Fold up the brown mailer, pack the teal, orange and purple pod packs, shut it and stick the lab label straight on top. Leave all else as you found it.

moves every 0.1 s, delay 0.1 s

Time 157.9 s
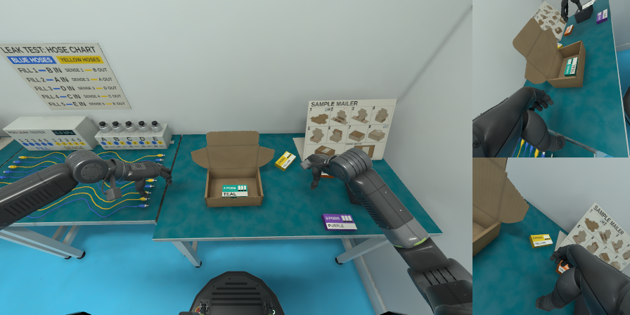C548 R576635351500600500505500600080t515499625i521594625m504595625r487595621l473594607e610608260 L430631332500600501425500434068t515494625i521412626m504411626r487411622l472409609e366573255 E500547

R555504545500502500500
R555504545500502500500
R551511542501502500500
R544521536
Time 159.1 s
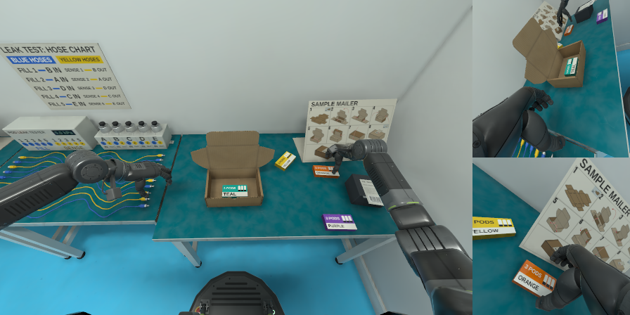C548 R609650376500600500509500600080t515499625i521594625m504595625r487595621l473594607e605604274 L430631332500600500425500434068t515494625i521412626m504411626r487411622l472409609e366573254 E500547

R500499500
L500499499
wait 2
R500514500 L500499499
R499528500
R499534500
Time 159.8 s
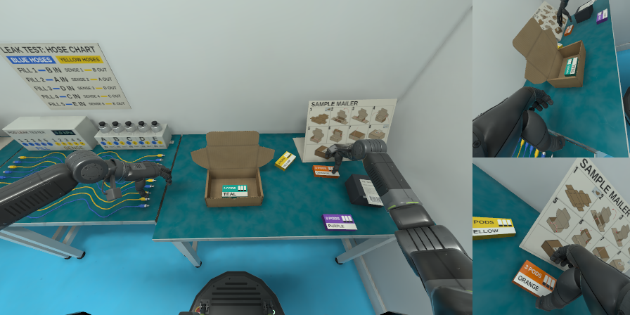C548 R609653377500600500509500600080t515499625i521594625m504595625r487595621l473594607e604605275 L430631332500600500425500434068t515494625i521412626m504411626r487411622l472409609e366573254 E500547

R499526501
R500520500
R499515499
R500509499
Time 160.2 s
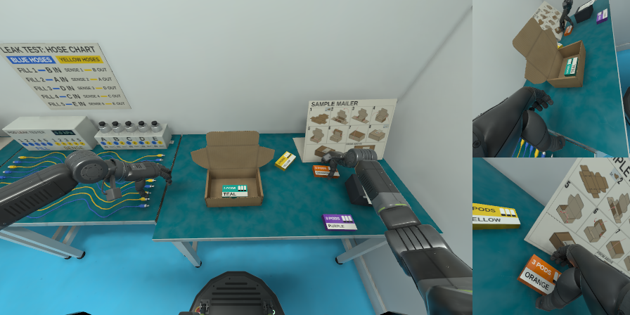C548 R608663377500600500509500600080t515499625i521594625m504595625r487595621l473594607e601607275 L430631332500600500425500434068t515494625i521412626m504411626r487411622l472409609e366573254 E500547

hold
hold
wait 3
R499499499
hold
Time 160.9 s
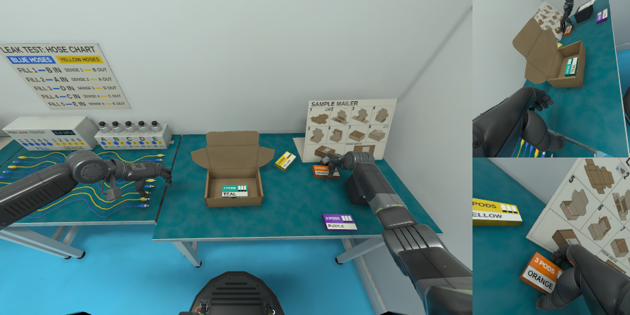C548 R608665377500600500509500600080t515499625i521594625m504595625r487595621l473594607e600607276 L430631332500600500425500434068t515494625i521412626m504411626r487411622l472409609e366573254 E500547

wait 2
Rt500504499i500494500m500494500r500494500l500494502
Rt500510499i500488500m500489500r500488500l500489502
Rt500511500i500487500m500488500r500487500l500488501
Rt500513500i500488500m500488500r500488500l500491500
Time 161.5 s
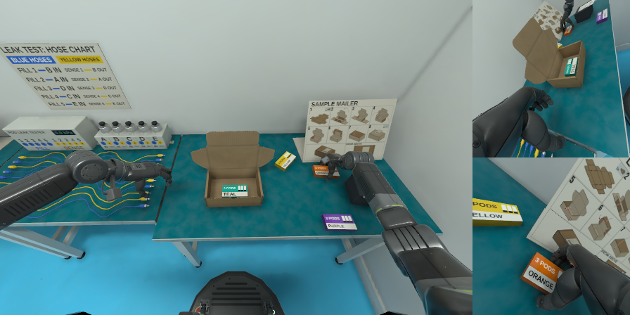C548 R608665377500600500509500600065t515506624i521586625m504587625r487586621l473585610e600607276 L430631332500600500425500434068t515494625i521412626m504411626r487411622l472409609e366573254 E500547

Rt500504500i500499500m500499500r500495500l500498499
Rt500507500i500498500m500501500r500497500
Rt500513499i500496500m501500500r500499500
Rt500514499i500494500r500498500
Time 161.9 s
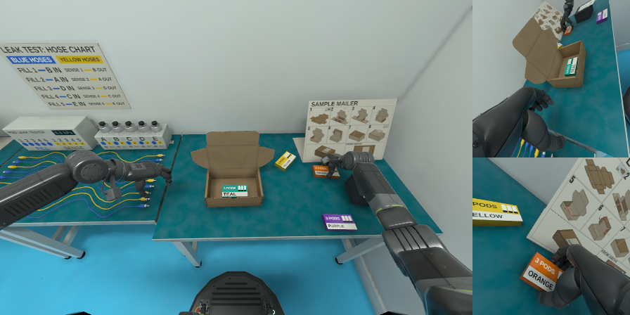C548 R608665377500600500509500600056t515511624i521581625m504583625r487580622l473581609e600607276 L430631332500600500425500434068t515494625i521412626m504411626r487411622l472409609e366573254 E500547

Rt500515498i500491499m500495499l500498500
Ri500490499l500497500
R500484500l500497500
R500457500r501497500
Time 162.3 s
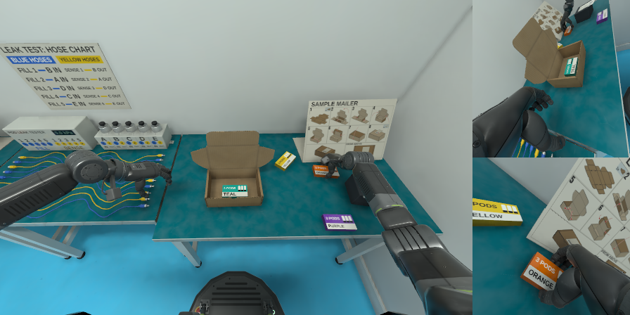C548 R608664377500600500509500600053t516513624i521581625m504581625r487581622l473578609e601607275 L430631332500600500425500434068t515494625i521412626m504411626r487411622l472409609e366573254 E500547

R495436495m500496500
R484434485
R469447472501499500500
R455466461502498500500
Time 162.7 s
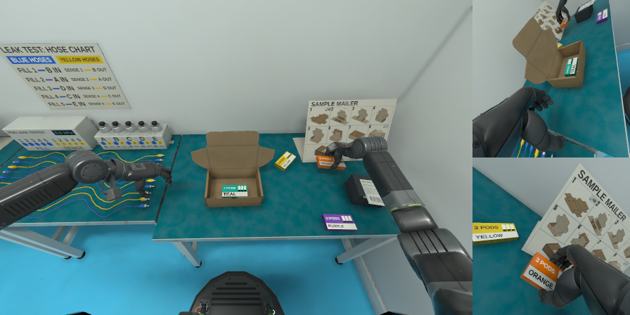C548 R602641372501600501509498600053t516513624i521580625m504581625r488580622l473578609e608604270 L430631332500600500425500434068t515494625i521412626m504411626r487411622l472409609e366573254 E500547

R446483454502498500500
R443490452502498501500
R442493452502497501500
R441494453
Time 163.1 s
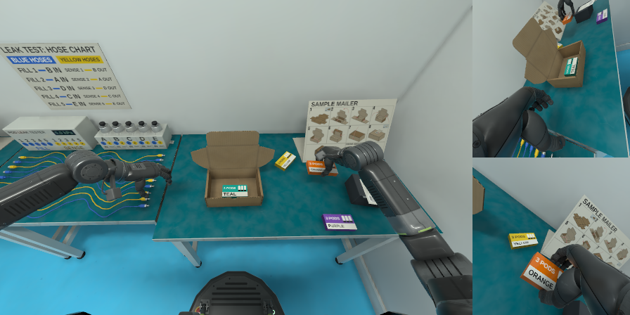C548 R581635355501600505506495600053t516513624i521580625m504581625r488580622l473578609e610609258 L430631332500600500425500434068t515494625i521412626m504411626r487411622l472409609e366573254 E500547

R437495457501497501500
R434495466502498500500
R429497477502497500500
R427499490502497500500
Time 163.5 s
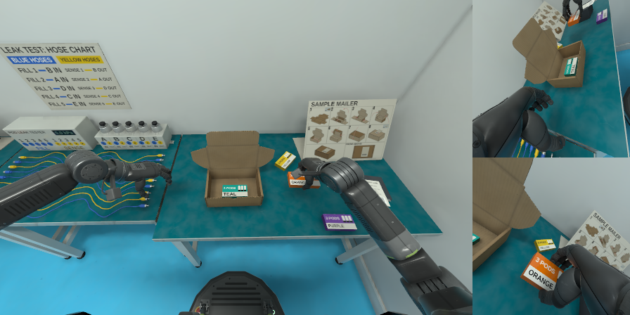C548 R556634342501600508502492600053t516513624i521580625m504581625r488580622l473578609e601617256 L430631332500600501425500434068t515494625i521412626m504411626r487411622l472409609e366573255 E500547

R427500499502498501500
R426501503502498501500e448515527
R426501503502497501500e447511526
R426501504503497500500e446508524
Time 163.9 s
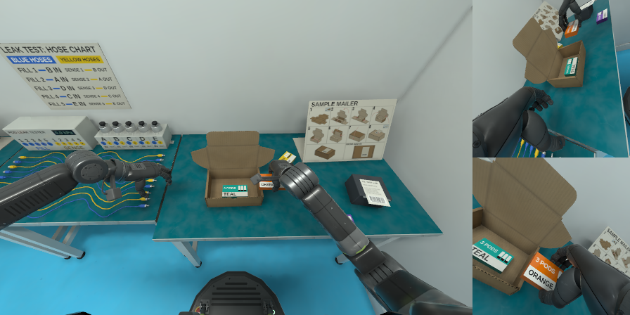C548 R527634342500599511499489599053t516513624i521580625m504581625r488580622l473578609e582623266 L430631332500600501425500434068t515494625i521412626m504411626r487411622l472409609e367573254 E500547

R428502505e445505521
R431504507502499500500e446501519
R446509510
R468516515
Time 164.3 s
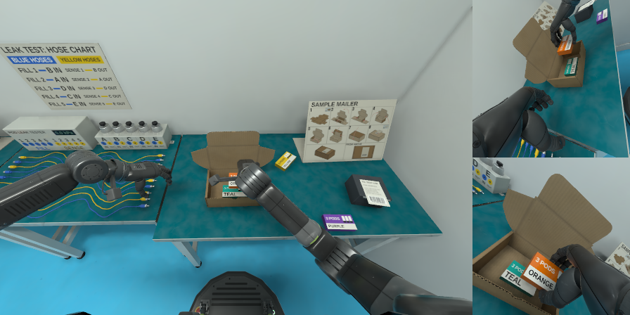C548 R501637345500599513497487599053t516513624i521580625m504581625r488580622l473578609e562624274 L430631332500600500425500434068t515494625i521412626m504411626r487411622l472409609e367573254 E500547

R487515515
R498509509
R501502502
hold
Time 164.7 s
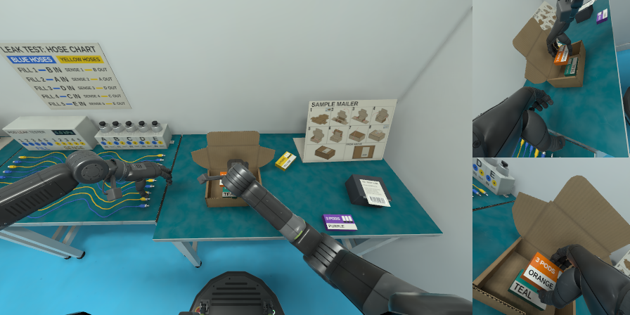C548 R497641349500599514497486599053t516513624i521580625m504581625r488580622l473578609e559624275 L431631332500600500425500434068t515494625i521412626m504411626r487411622l472409609e367573254 E500547

hold
R501516501493499500500
R502532502487499500500
R503539502488500500500
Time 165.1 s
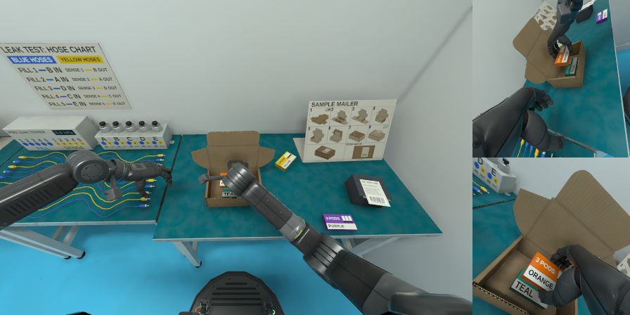C548 R497647349500600505497495600053t516513624i521580625m504581625r488580622l473578609e558624275 L431631332500600501425500434068t515494625i521412626m504411626r487411622l472409609e367573255 E500547

R502534501
R501527500
R501520499500500500500
R501511499
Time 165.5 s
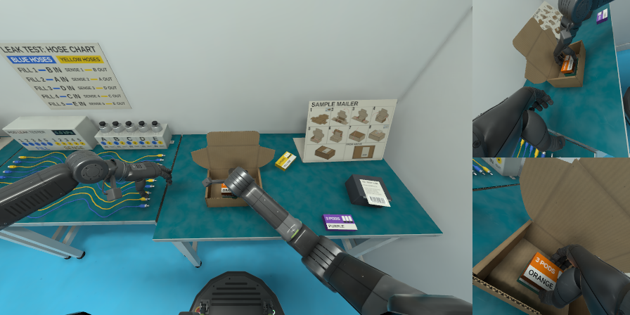C548 R498658349500600500497500600053t516513624i521580625m504581625r488580622l473578609e557625273 L431631332500600500425500434068t515494625i521412626m504411626r487411622l472409609e367573254 E500547

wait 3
Rt500508500i500496500m500498500r500498500
Rt501500500i500499500m500499500r500499500
Rt500499500i500501500m500501500r500501500l500501500
Rt500499500i500502500m500502500r500502500l500502500
Rt500499500i500502500m500503500r500503500l500503500
Rt500498500i500503500m500503500r500503500l500504500
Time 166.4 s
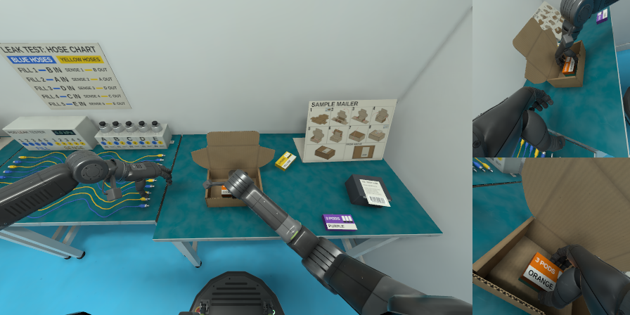C548 R498659349500600500497500600058t516510624i521583625m504583625r488582622l473579609e557625273 L431631332500600500425500434068t515494625i521412626m504411626r487411622l472409609e367573254 E500547

Rt500492500i500508500m500508500r500509500l500512500
Rt499489500i500511500m500511500r500512500l500515498
hold
hold
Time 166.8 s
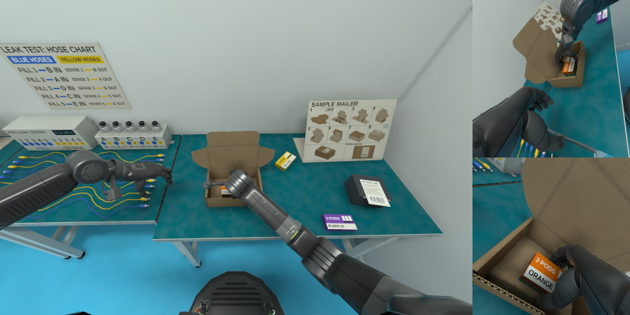C548 R498660349500600500497500600078t515500624i521593626m504593626r488594622l473594607e557625273 L431631332500600500425500434068t515494625i521412626m504411626r487411622l472409609e367573254 E500547

Rt500499500
hold
R501484499
R502458496e501494512
R511439492e510490516
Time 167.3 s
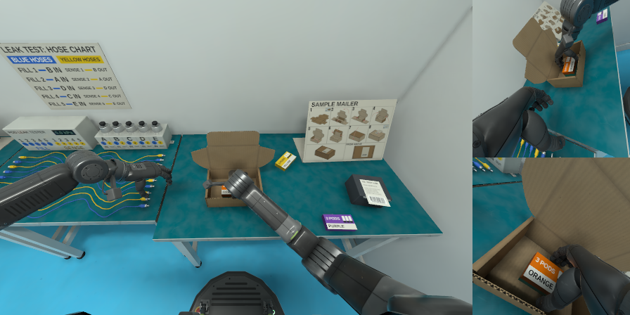C548 R498656349500600500497500600080t515499624i521594625m504594625r488595622l473595607e558624274 L431631332500600500425500434068t515494625i521412626m504411626r487411622l472409609e367573254 E500547

R527441487e526489516
R546458482e536495501
R562478479499501500500e546501485
R570494477e553504471
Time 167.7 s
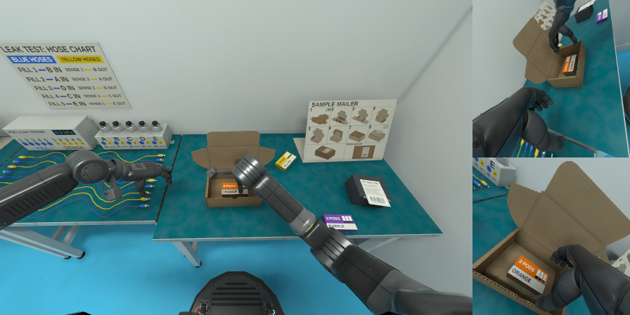C548 R509636343500600501497499600080t515499624i521594625m504595625r488595622l473595607e570622275 L431631332500600500425500434068t515494625i521412626m504411626r487411622l472409609e367573254 E500547

R574500477499502500500e559500466
R572502478
R572502478
R571502478500501499500
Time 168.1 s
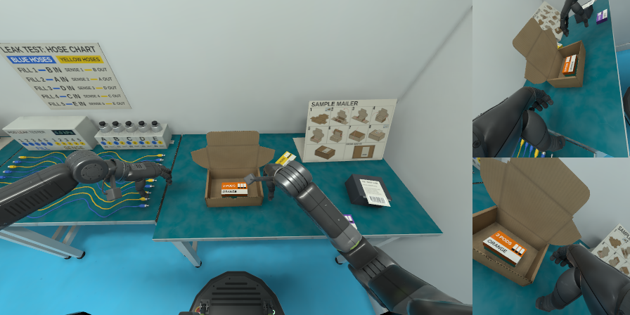C548 R536636335499600500499500600080t515499624i521594625m504595625r488595622l473595607e593621260 L430631332500600500425500434068t515494625i521412626m504411626r487411622l472409609e367573254 E500547

R572502477500502499500
R571502478
R572502478499501500500
R572502478499501500500
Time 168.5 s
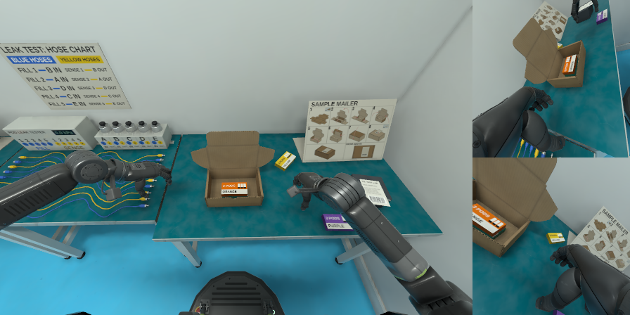C548 R564637326500600501501499600080t515499624i521594625m504595625r488595622l473595607e614610240 L430631332500600501425500434068t515494625i521412626m504411626r487411622l472409609e366572255 E500547

R571502478500502500500
R567508480
R561518482
R544528487
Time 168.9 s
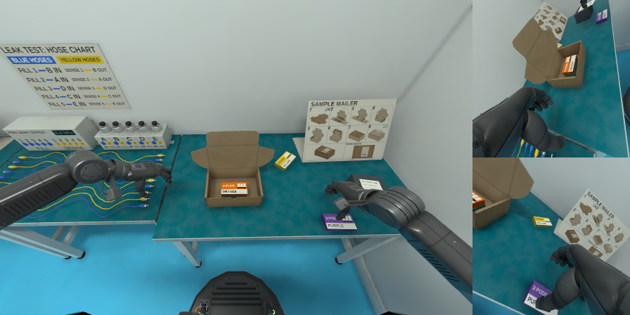C548 R590639318499600501502499600080t515499624i521594625m504595625r488595622l473595607e626592221 L430631332500600501425500434068t515494625i521412626m504411626r487411622l472409609e366573255 E500547

R524533493
R506527498
R500515500
hold
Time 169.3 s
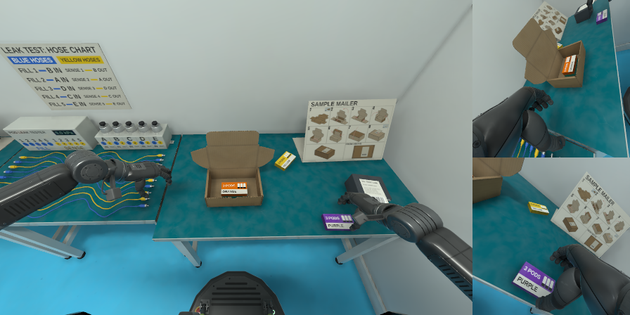C548 R599650315500600500503500600080t515499624i521594625m504595625r488595622l473595607e624594217 L430631332500600501425500434068t515494625i521412626m504411626r487411622l472409609e366573255 E500547

hold
hold
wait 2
R500500502 L500500501
L500500502
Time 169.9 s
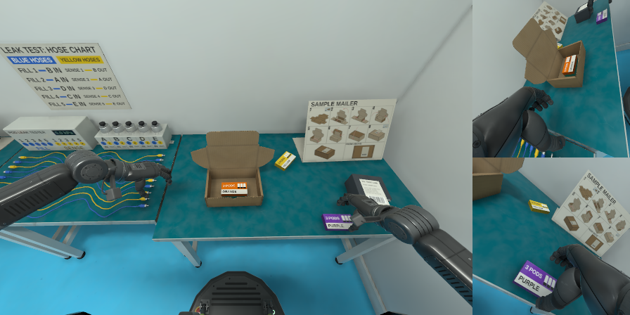C548 R599650315500600500503500600080t515499624i521594625m504595625r488595622l473595607e624594217 L430631332500600501425500434068t515494625i521412626m504411626r487411622l472409609e366573255 E500547

hold
hold
hold
R499514500
R499527500
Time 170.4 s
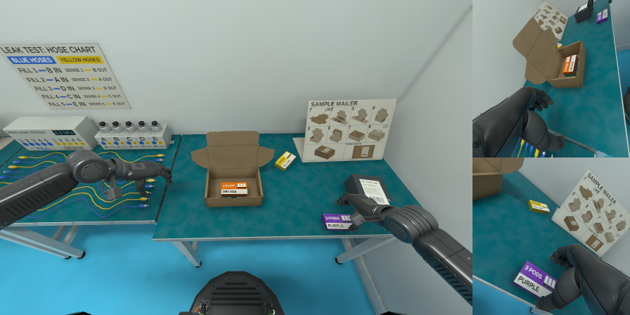C548 R599650315500600500503500600080t515499624i521594625m504595625r488595622l473595607e623595217 L430631332500600501425500434068t515494625i521412626m504411626r487411622l472409609e366573255 E500547

R499533500
R500526501
R500520501
R500515501
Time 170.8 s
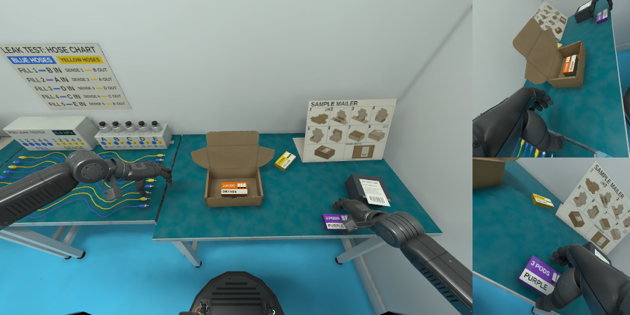C548 R599662315500600500503500600080t515499624i521594625m504595625r488595622l473595607e620600217 L430631332500600501425500434068t515494625i521412626m504411626r487411622l472409609e366573255 E500547

R499509500
R500504500
hold
hold
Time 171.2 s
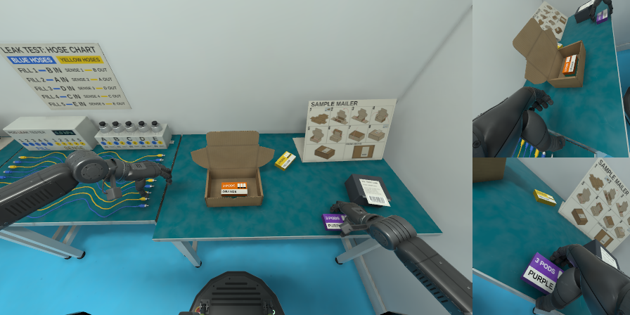C548 R599665315500600500503500600080t515499624i521594625m504595625r488595622l473595607e619601217 L430631332500600501425500434068t515494625i521412626m504411626r487411622l472409609e366573255 E500547

hold
Rt500505500i500495500m500495500r500495500l500495502
Rt500511500i500489500m500489500r500490500l500490502
Rt500512500i500488500m500488500r500489500l500489502
Rt500511500i500489500m500488500r500489500l500489500
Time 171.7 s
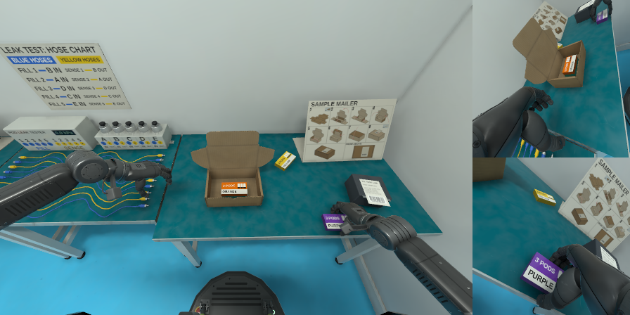C548 R599665315500600500503500600061t515508625i521584626m504585625r488586622l473585609e619601217 L430631332500600501425500434068t515494625i521412626m504411626r487411622l472409609e366573255 E500547

Rt500499500i500499500m500499500l500496500
Rt500504500i500498500m500500499r500494500l500497500
Rt500511499i500496499m500499499r500497500
Rt501515498i500493499m500497499
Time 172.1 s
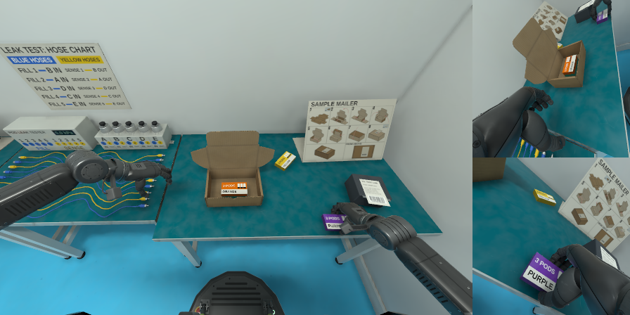C548 R599665315500600500503500600055t515511625i521581625m504582625r488580622l473580609e619601217 L430631332500600501425500434068t515494625i521412626m504411626r487411622l472409609e366573255 E500547

Rt500513499r500497499
Rt500514499i500491500m500495500l500497500
R500484501m500494500
R500458501m500495500
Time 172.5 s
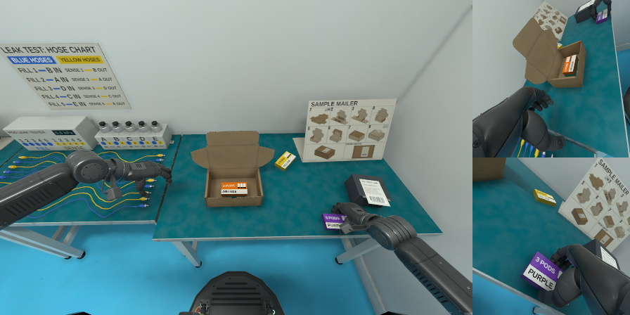C548 R599664315500600500503500600053t516512625i521580626m504580625r487580621l473578609e619601217 L430631332500600501425500434068t515494625i521412626m504411626r487411622l472409609e366573255 E500547

R493439503t499515498
R479436506
R461450511501499500500
R445468516502499500500
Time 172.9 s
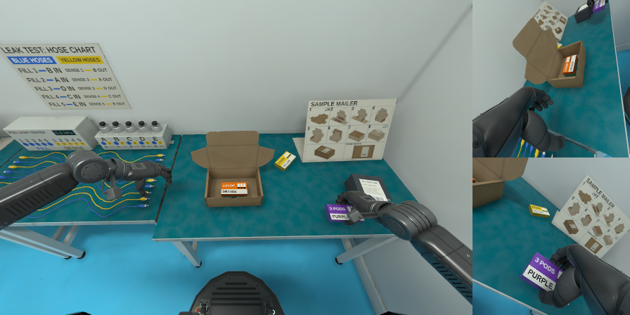C548 R592642317500600501502499600053t515512624i521580626m504580625r487579621l473577609e624595221 L430631332500600501425500434068t515494625i521412626m504411626r487411622l472409609e366573255 E500547

R435486519502499500500
R431493520503499500500
R429495520503498501500
R429496520503498501500
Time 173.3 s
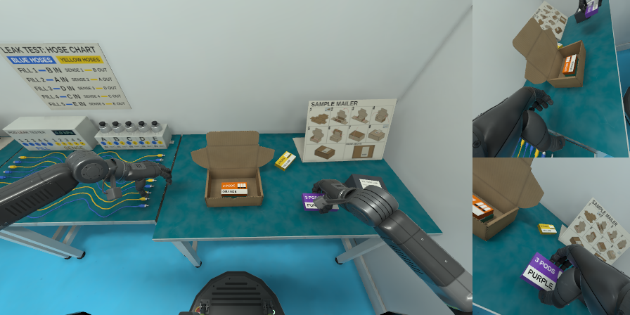C548 R566638325500600505501495600053t515512624i521580626m504580625r487579621l473577609e613610238 L430631332500600501425500434068t515494625i521412626m504411626r487411622l472409609e366573255 E500547

R430496520503498501500
R431497520503499500500
R431497519503499500500
R430497519503499500500
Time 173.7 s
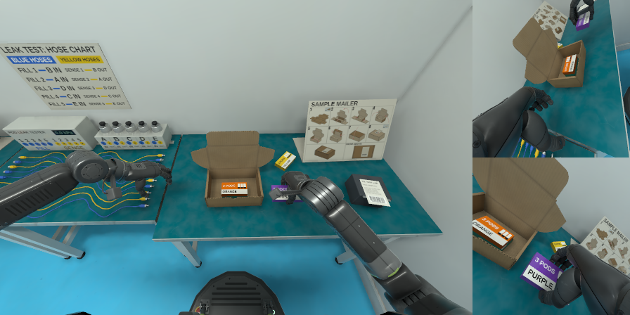C548 R539637333500600509499491600053t515512624i521580626m504580625r487579621l473577609e592623255 L430631332500600501425500434068t515494625i521412626m504411626r487411622l472409609e367573255 E500547

R430496519503498501500
R431496519504499501500
R434498519503499500500e452497535
R435501521502499500500e457490536
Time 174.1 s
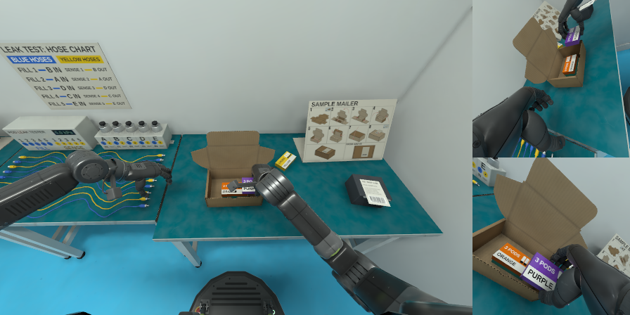C548 R512636340500599513498487599053t515512624i521580626m504580625r487579621l473577609e570626268 L430631332500600500425500434068t515494625i521412626m504411626r487411622l472409609e367573255 E500547

R451506522502499500500e467489529
R471514522
R490516516
R499509508
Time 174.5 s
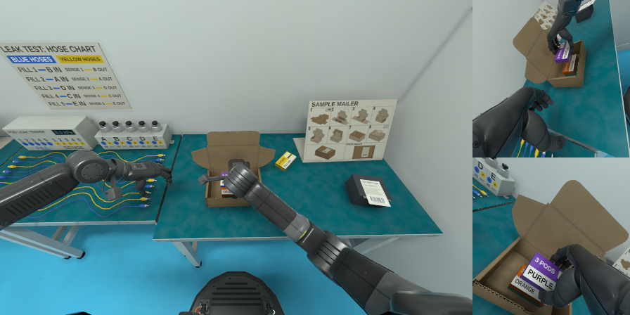C548 R498640348500599514497486599053t515512624i521580626m504580625r487579621l473577609e561623276 L431631332500600500425500434068t515494625i521412626m504411626r487411622l472409609e367573255 E500547

R502502502500500501500
hold
hold
hold
hold
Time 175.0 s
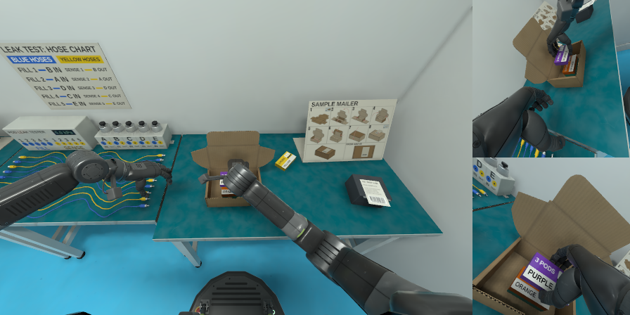C548 R498641349500599514497486599053t515512624i521580626m504580625r487579621l473577609e561623276 L431631332500600500425500434068t515494625i521412626m504411626r487411622l472409609e367573255 E500547

R502499499
L501499499
R502499499
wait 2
R501499500
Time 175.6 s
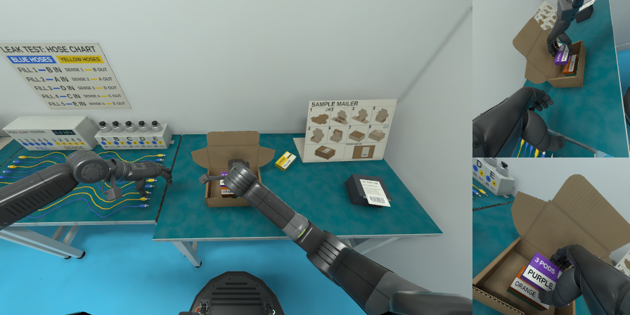C548 R498641349500599514497486599053t515512624i521580626m504580625r487579621l473577609e561623276 L431631332500600500425500434068t515494625i521412626m504411626r487411622l472409609e367573255 E500547

R501501500499500500500
R501509501494500500500
R501519501489500500500
R501525501489500500500
R500525500493500500500
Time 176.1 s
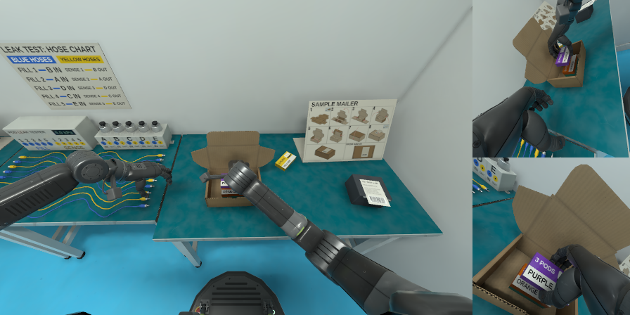C548 R498646349500600504497496600053t515512624i521580626m504580625r487579621l473577609e559623277 L431631332500600500425500434068t515494625i521412626m504411626r487411622l472409609e367573255 E500547

R500521500497500500500
R501516500499500500500
R501509499
hold
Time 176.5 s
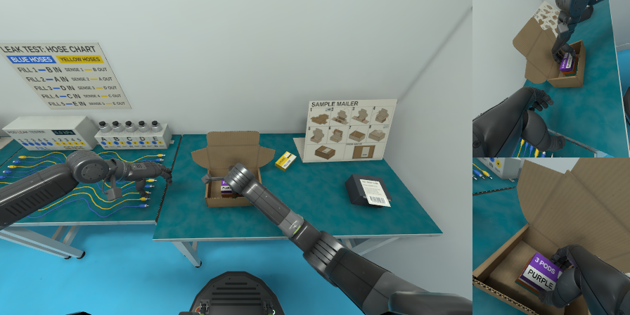C548 R498654349500600500497500600053t515512624i521580626m504580625r487579621l473577609e559624275 L431631332500600500425500434068t515494625i521412626m504411626r487411622l472409609e367573255 E500547

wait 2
R501500500t499508499i500496499m500498499r500499500
Rt500499500i500499500m500499500r500499500
Ri500501500m500501500r500501500l500501500
Rt500499500i500502500m500502500r500502500l500502500
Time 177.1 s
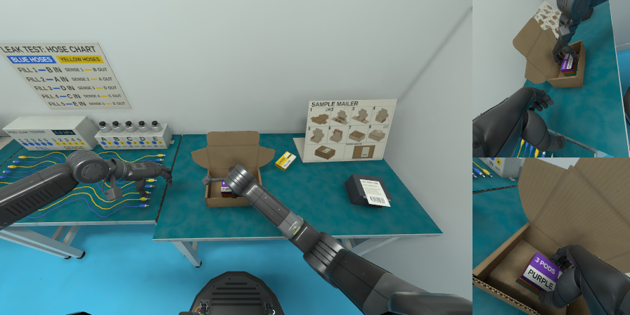C548 R498654349500600500497500600056t515510624i521581626m504581625r487580621l473578609e559624275 L431631332500600500425500434068t515494625i521412626m504411626r487411622l472409609e367573255 E500547

Rt500499500i500503500m500503500r500503500l500503500
Rt500498500i500503500m500503500r500503500l500504500
Rt500494500i500506500m500506500r500507500l500511500
Rt500496500
Rm500504500r500505500
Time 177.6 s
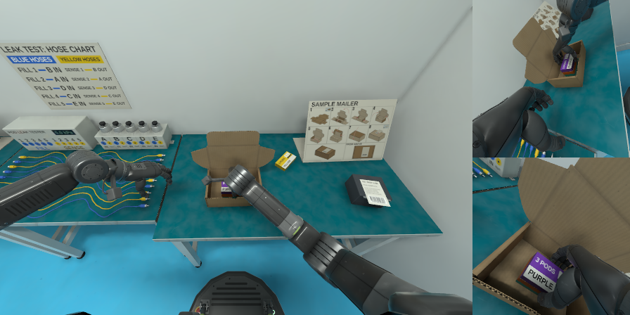C548 R498654349500600500497500600067t515505624i521587626m504587625r487587622l472589609e559624275 L431631332500600500425500434068t515494625i521412626m504411626r487411622l472409609e367573255 E500547

Rl500501500
R501485498l500501500 L512497502500499500500
R502460497 L532494506501499499500
R502440496507497502500e506492512 L548495507506495496500
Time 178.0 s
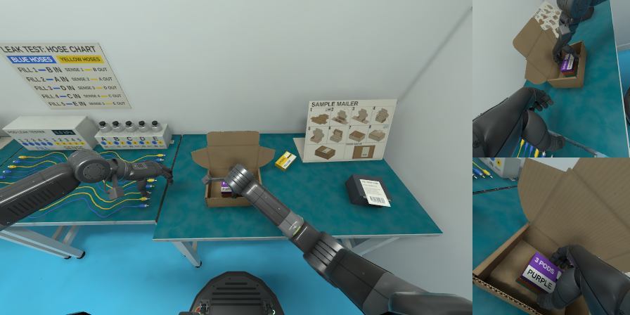C548 R498648349500600500497500600068t515505624i521588626m504588625r487589621l473590609e559623277 L435630333501600501426501433068t515494625i521412626m504411626r487411622l472409609e369575257 E500547

R504435495517493506500e520496504 L552499506514490491500
R507440494524489508500e536497498 L551502502520486487500e511535490
R508442494527488510500e541497494 L551502501523484485500e522558479
R510443495528487510500e541496492 L549502504524483485500e537577472
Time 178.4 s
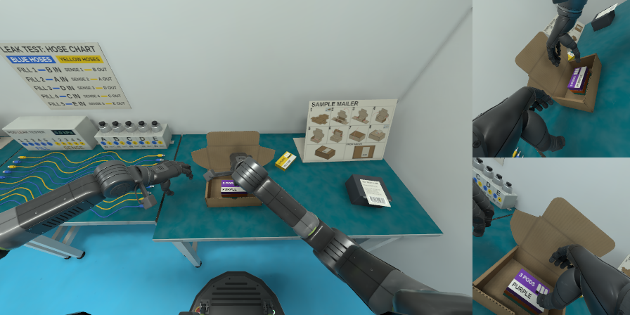C548 R499625348490596527487472595068t515505624i521588626m504588625r487589621l473590609e570621277 L455631336513596524439527425068t515494625i521412626m504411626r487411622l472409609e374590256 E500547

R511445496528487510500e539497488 L547503510524482484500
R511445498528487510500e538496487 L545503517524482484500
R511447501528488511500e536493488 L540504525524482485500
R509450505528488511500e532493488 L534505529521485488500
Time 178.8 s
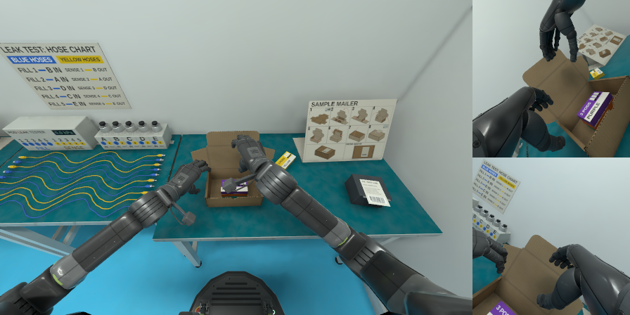C548 R502603348471577556478437575068t515505624i521588626m504588625r487589621l473589609e584619273 L473631343523579556467561428068t515494625i521412626m504411626r487411622l472409609e399621244 E500547

R507454511528487511500e525494490 L526505529513490493500
R503458518529487510500e515497492 L518502524506495497500
R500467526529487510500e500503494 L508500515
R496477533526489509500e486506499
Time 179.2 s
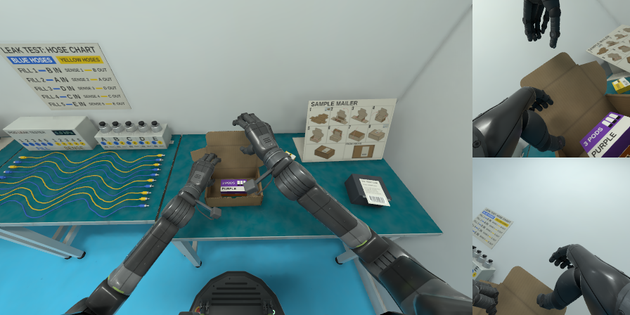C548 R503585355452547574478412542068t515505624i521588626m504588625r487589621l473589609e590618270 L480632353522571567478571433068t515494625i521412626m504411626r487411622l472409609e417630243 E500547

R494489541518492507500
R494497542510495504500
R496503537
R499503526
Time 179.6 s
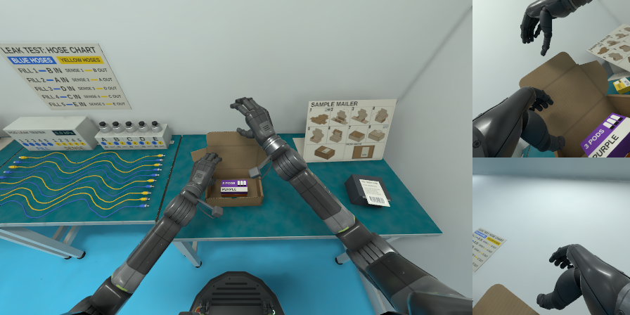C548 R501582370443531576481405525068t515505624i521588626m504588625r487589621l473589609e583618275 L480632353522571567478571433068t515494625i521412626m504411626r487411622l472409609e418630243 E500547

R500502513
hold
hold
R500499499
